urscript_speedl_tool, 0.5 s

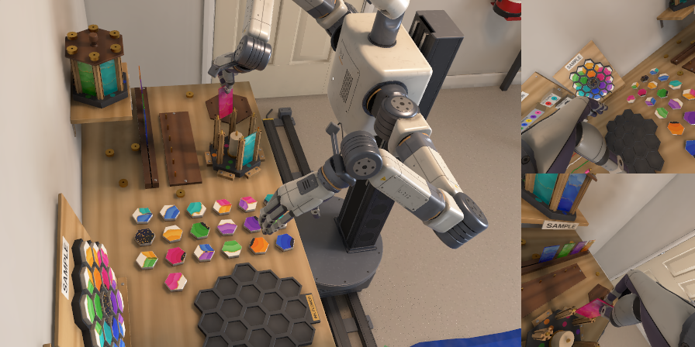R 5 949 1174, 6 99 10, -56 -5 83, 0, tips 16 38 125, 17 51 125, 7 45 62, -10 43 56, -22 42 51. L 160 889 685, 0 100 0, 98 0 21, 96, tips 15 12 123, 21 -106 124, 4 -106 125, -13 -107 122, -28 -104 102. Base. Camera 1197, 8 74 67, 99 -11 0

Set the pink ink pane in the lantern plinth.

speedl(in_tool([-0.008, -0.003, 0.095, 0.02, 0.14, -0.02]), a=5) # right
rq_move(254) # right
set_thumb([0.000, 0.000, 0.000]) # right
set_index([0.000, 0.000, 0.000]) # right
set_middle([0.000, 0.000, 0.000]) # right
set_ring([0.000, 0.000, 0.000]) # right
set_little([0.000, 0.000, 0.000]) # right
speedl(in_tool([0.000, 0.000, 0.000, 0.00, 0.00, 0.00]), a=5) # left
rq_move(0) # left
set_thumb([0.000, 0.000, 0.000]) # left
set_index([0.000, 0.000, 0.000]) # left
set_middle([0.000, 0.000, 0.000]) # left
set_ring([0.000, 0.000, 0.000]) # left
set_little([0.000, 0.000, 0.000]) # left
set_base([0.000, 0.000, 0.000])
